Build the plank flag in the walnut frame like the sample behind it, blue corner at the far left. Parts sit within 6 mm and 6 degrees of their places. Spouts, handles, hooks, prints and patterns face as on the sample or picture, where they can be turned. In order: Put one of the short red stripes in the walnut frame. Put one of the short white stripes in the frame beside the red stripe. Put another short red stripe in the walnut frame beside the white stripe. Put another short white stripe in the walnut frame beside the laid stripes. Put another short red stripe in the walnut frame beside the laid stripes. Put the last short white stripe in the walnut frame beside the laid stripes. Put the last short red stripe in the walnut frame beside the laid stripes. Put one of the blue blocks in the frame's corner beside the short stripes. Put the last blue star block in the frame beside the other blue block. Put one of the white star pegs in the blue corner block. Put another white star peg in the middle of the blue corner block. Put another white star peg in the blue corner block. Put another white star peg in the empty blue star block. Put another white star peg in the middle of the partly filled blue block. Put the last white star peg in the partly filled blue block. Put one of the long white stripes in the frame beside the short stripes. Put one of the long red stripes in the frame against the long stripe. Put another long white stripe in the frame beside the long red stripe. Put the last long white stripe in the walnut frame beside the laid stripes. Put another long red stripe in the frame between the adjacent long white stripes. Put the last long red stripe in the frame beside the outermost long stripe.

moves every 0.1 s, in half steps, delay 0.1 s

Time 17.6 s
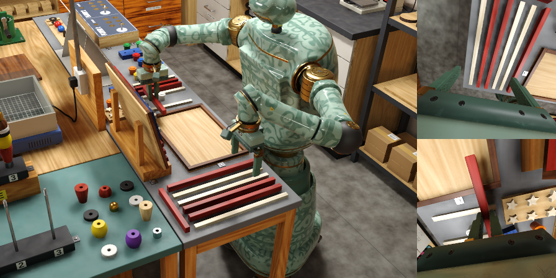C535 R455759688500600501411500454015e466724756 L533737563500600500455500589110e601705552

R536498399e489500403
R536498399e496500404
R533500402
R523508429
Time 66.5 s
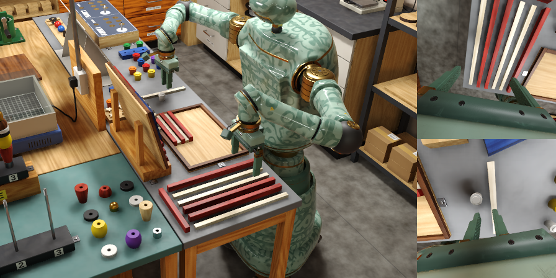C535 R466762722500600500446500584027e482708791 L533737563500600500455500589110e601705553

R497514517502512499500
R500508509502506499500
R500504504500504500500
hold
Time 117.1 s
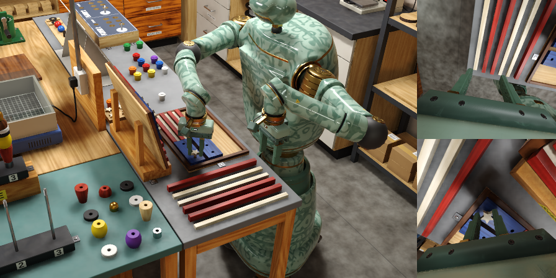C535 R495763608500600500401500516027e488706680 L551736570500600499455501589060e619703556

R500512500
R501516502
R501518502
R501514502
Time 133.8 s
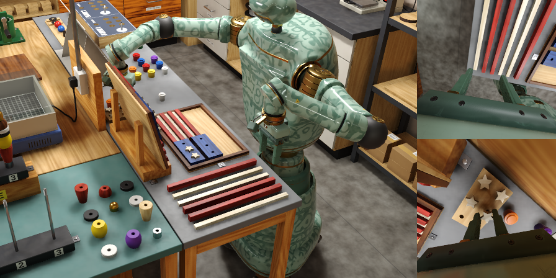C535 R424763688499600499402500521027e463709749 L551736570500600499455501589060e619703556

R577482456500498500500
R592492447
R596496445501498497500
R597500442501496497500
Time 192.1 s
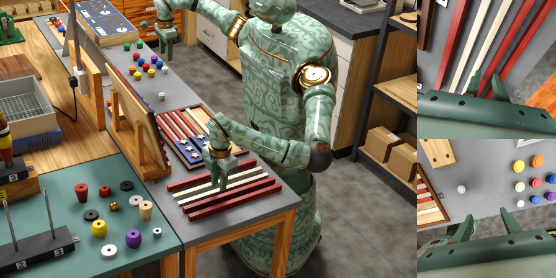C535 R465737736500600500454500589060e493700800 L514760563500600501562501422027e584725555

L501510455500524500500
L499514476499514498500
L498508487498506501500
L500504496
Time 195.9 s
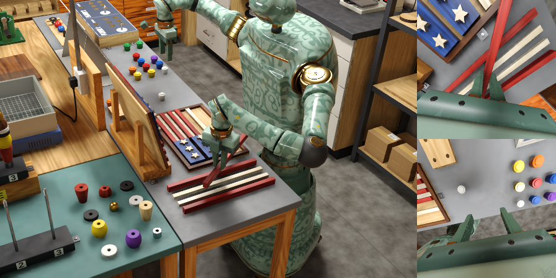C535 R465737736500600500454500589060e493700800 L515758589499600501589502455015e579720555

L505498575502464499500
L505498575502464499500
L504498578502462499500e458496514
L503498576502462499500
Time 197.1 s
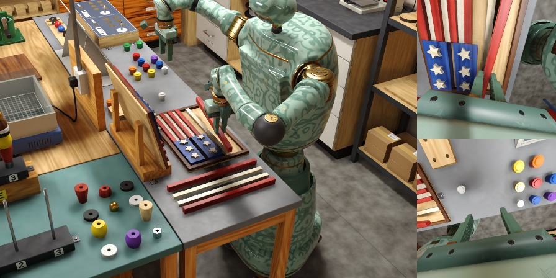C535 R465737736500600500454500589060e493700800 L518758637497600504593502536015e549710567

L502514528502486499500
L502512513502494499500
L501508506
L502502504501498502500
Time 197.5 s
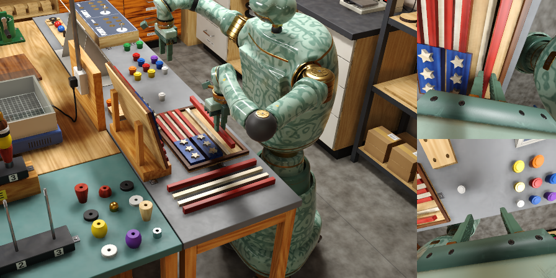C535 R465737736500600500454500589060e493700800 L518760643497600505590501544015e544710572

L501500502
hold
hold
hold
L504512498e504520498
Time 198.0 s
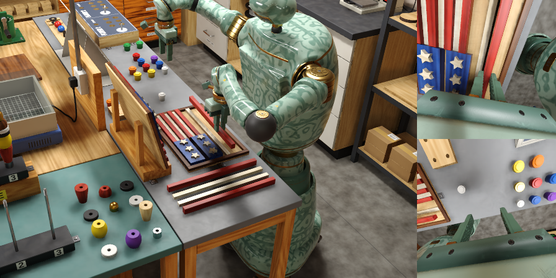C535 R465737736500600500454500589060e493700800 L518761644496600505589501545015e544710572

L505526497
L505528496
L505520493
L505512496497500499500
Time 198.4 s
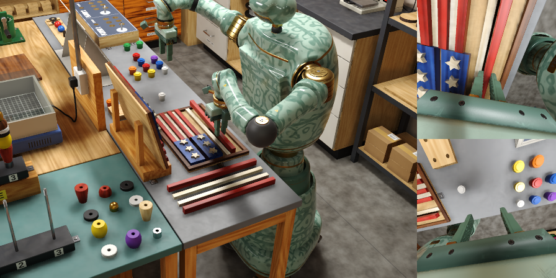C535 R465737736500600500454500589060e493700800 L518765643496600505589501545015e544715572

L502506499496500497500
L500506500494498496500
L497506499495500498500
L489504496496500497500
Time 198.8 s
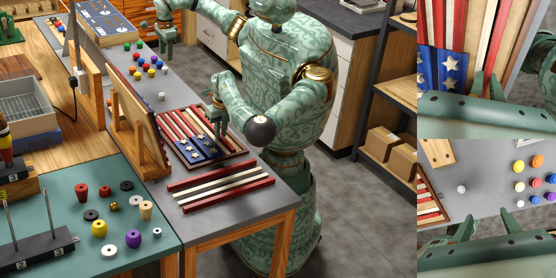C535 R465737736500600500454500589060e493700800 L519767643498600501589501546015e544715572

L483500493
L478498491
L474498488
L476500487
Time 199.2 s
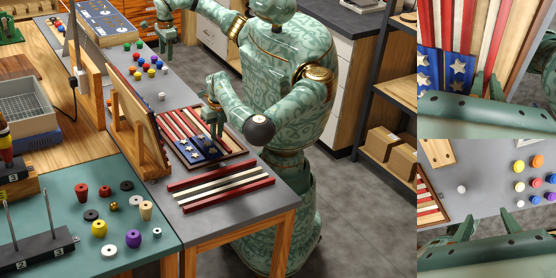C535 R465737736500600500454500589060e493700800 L515768641499600501589500546015e543715573

L481500487499500503500
L488500493
hold
hold
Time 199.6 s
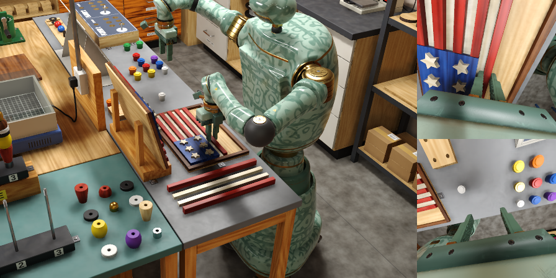C535 R465737736500600500454500589060e493700800 L511768639499600500589501546015e543715573

L503500501
hold
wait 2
L500500500499500498510
L500500500499500498505
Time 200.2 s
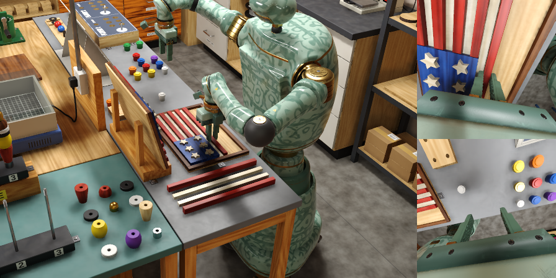C535 R465737736500600500454500589060e493700800 L511768639498600500589501546015e543715573

L501500502500500500500
hold
hold
hold
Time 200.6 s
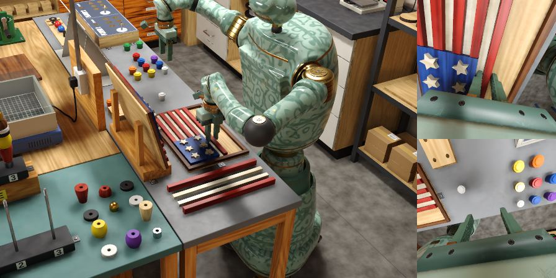C535 R465737736500600500454500589060e493700800 L511768639499600500589501546020e543715573

L502496499
L502492499
L500484500
L500478500
L499472498500502500507
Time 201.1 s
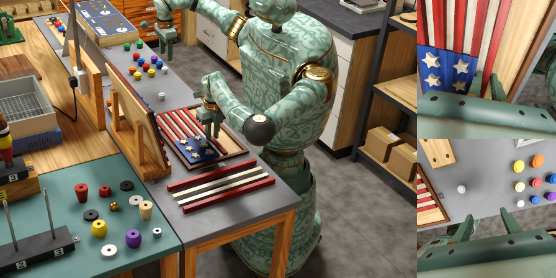C535 R465737736500600500454500589060e493700800 L511766639499600500589501546020e543714573

L498466492500506500500
L498472477500516500500e514494487
L494486461500528500500
L493498448500536500500
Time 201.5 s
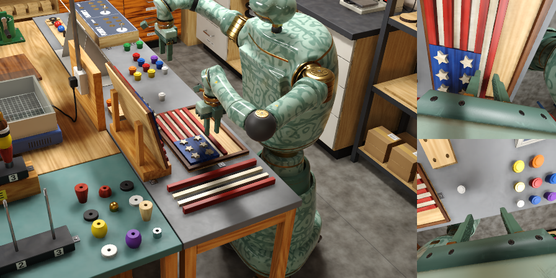C535 R465737736500600500454500589060e493700800 L511760637499600500591501540027e544710572

L491500444500540500500
L494502445500540500500
L494502445500538500500
L492502446500538500500
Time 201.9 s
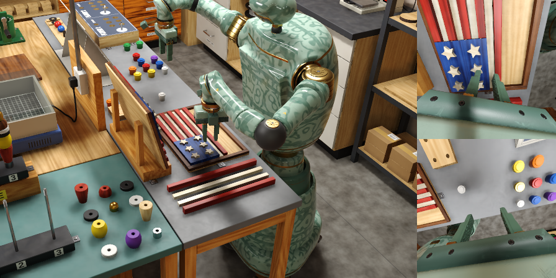C535 R465737736500600500454500589060e493700800 L509760625499600500599501513027e551714566

L492502446500540500500
L491502444498540501500
L493502444498540501500
L493502444500540500500e528522489
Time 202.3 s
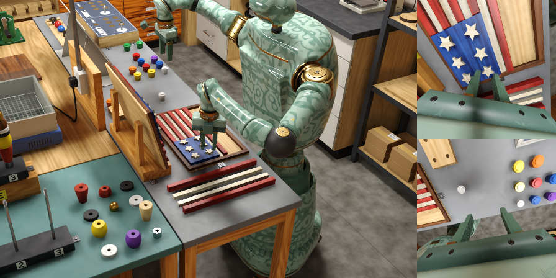C535 R465737736500600500454500589060e493700800 L507761614499600500599501484027e558718563

L492502446500540500500e523524493
L492502446500540500500
L492502446500540500500
L492502446500538500500
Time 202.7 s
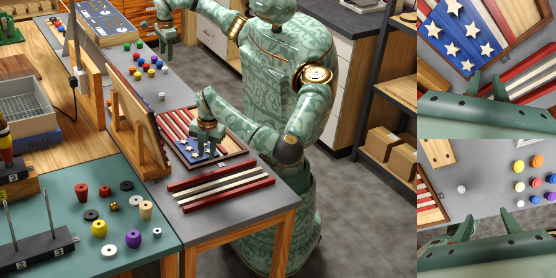C535 R465737736500600500454500589060e493700800 L505761602499600500590501456027e564723561

L492502446498538501500
L492502446498540501500
L492502446500540500500
L493502444500540500500
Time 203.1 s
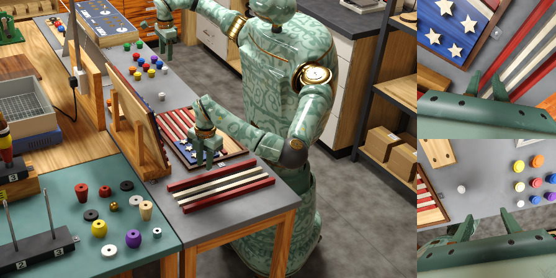C535 R465737736500600500454500589060e493700800 L503762590500600500573500432027e567725560

L491502444499540503500
L494506454499534503500
L497512470500522500500e503524505
L498514483500512500500
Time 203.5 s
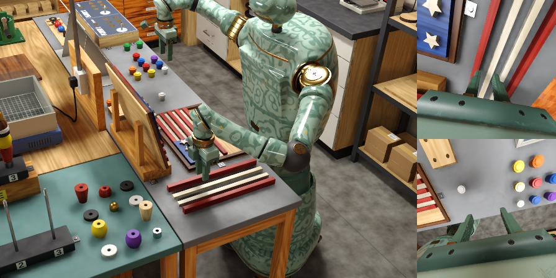C535 R465737736500600500454500589060e493700800 L501763578499600500551501414027e569729560

L498510492498506501500
L500502496498504501500
hold
L500500500
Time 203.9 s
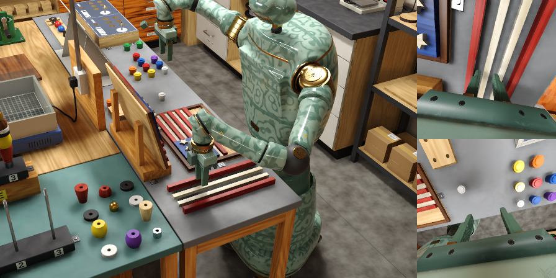C535 R465737736500600500454500589060e493700800 L501765576499600500546500411027e569732561

hold
hold
hold
L501512502
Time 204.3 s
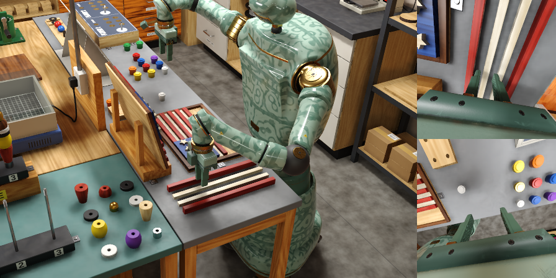C535 R465737736500600500454500589060e493700800 L501765576499600500545500411027e569732561

L501526502
L501532502
L500528500498500501500
L502516499
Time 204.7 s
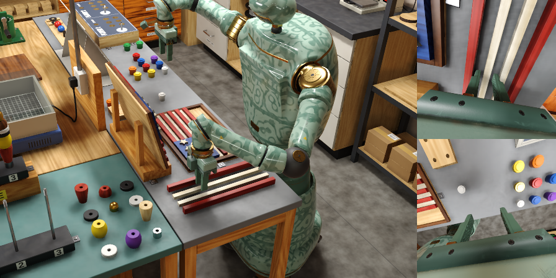C535 R465737736500600500454500589060e493700800 L501770576499600500545500411027e570735562

L503506501
hold
hold
L500498500500500500473
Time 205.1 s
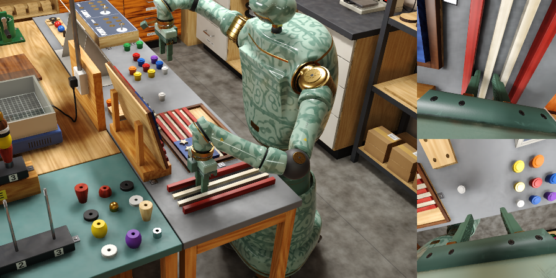C535 R465737736500600500454500589060e493700800 L501772576499600499546500411027e570737563

hold
hold
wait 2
L500492500
L500484500
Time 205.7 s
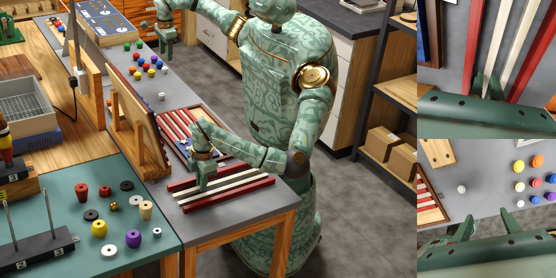C535 R465737736500600500454500589060e493700800 L501772576499600499546500411015e570737563

L500474500
L501466502
L502462504502496499500
L503462507502494499500
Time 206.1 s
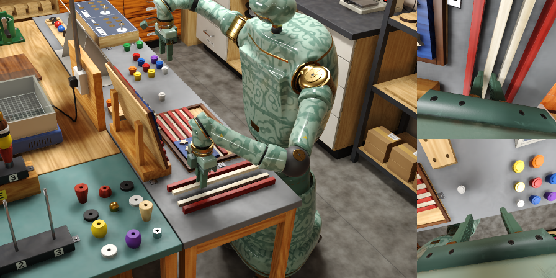C535 R465737736500600500454500589060e493700800 L501767576499600499546500411015e569733561

L507470523502484499500
L511482541500472500500
L514490551500466500500
L515496555502464499500
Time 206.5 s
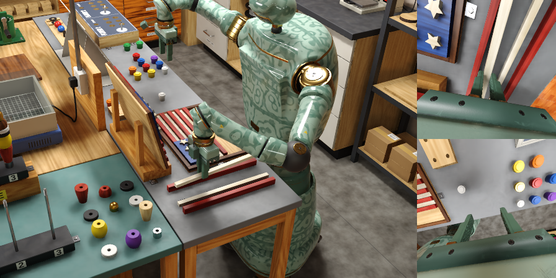C535 R465737736500600500454500589060e493700800 L502761581499600499556500417015e569727560

L515498555504464498500
L513498556502464499500
L513498556502462499500
L513498556502462499500
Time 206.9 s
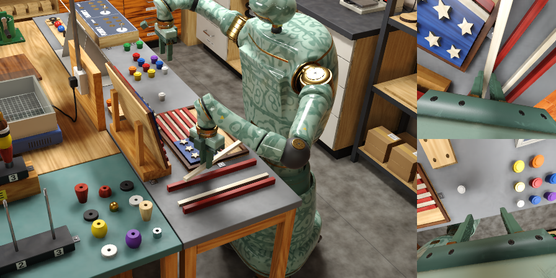C535 R465737736500600500454500589060e493700800 L505761593499600501576501435015e568724559

L513498556502462499500
L513498556502464499500e483494506
L515498555502464499500
L515498555502464499500
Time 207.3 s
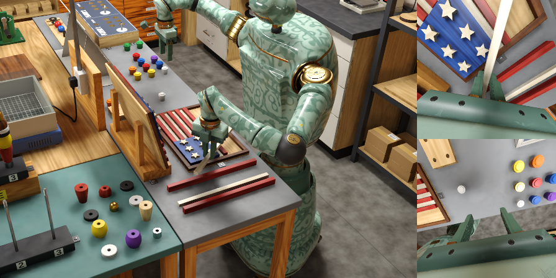C535 R465737736500600500454500589060e493700800 L508760605499600501591502459015e564721560

L513498556502462499500
L513498556502462499500
L513498556502464499500
L515498555503464501500
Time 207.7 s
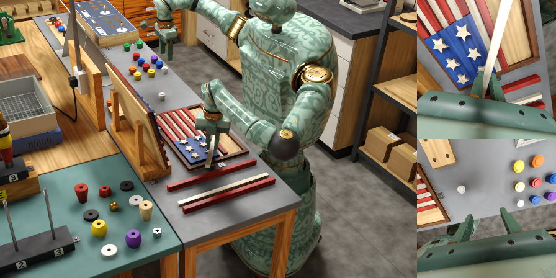C535 R465737736500600500454500589060e493700800 L511760617499600502599502486015e559718562

L515498555503464501500
L513498556502464499500
L513498556502462499500
L513498556502462499500e468490522
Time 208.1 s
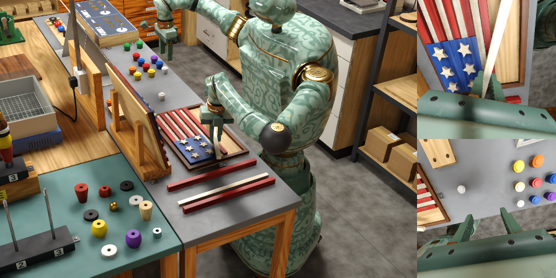C535 R465737736500600500454500589060e493700800 L514760628498600503599502512015e553715565

L513498554503464501500
L514502551503466501500
L509508538502476499500
L505514520502486499500
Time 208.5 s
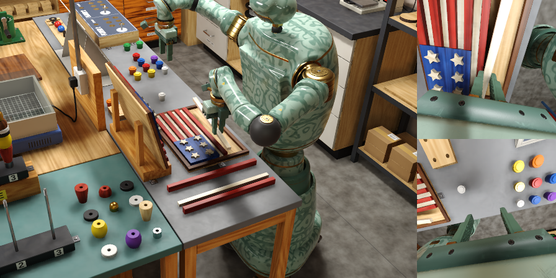C535 R465737736500600500454500589060e493700800 L516761640496600504592502539015e546712570

L503512510
L502506504500498500500
L501502502
hold
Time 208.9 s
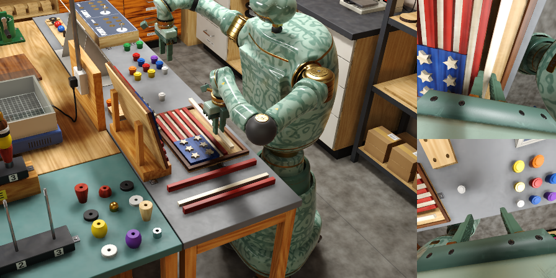C535 R465737736500600500454500589060e493700800 L517763643497600505589501545015e544713572

hold
hold
hold
L502514499
L504528498501500502500
